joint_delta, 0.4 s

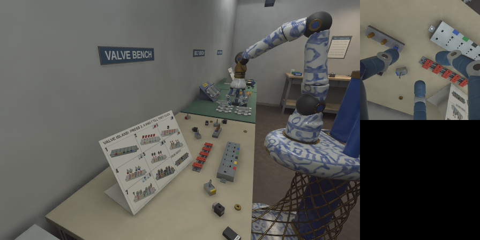R joints -11 6 -48 118 5 58 -111, 349 -203 276, 0 0 -100, 33 94 0, 55, tips 0 -41 147, 28 16 147, -28 16 147. Torso joints 594. Base. Camera 632 798 565, 5 -92 -38, -100 -6 1

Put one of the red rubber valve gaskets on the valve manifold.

R499593527482583455575490t500509500i498500500m502500500
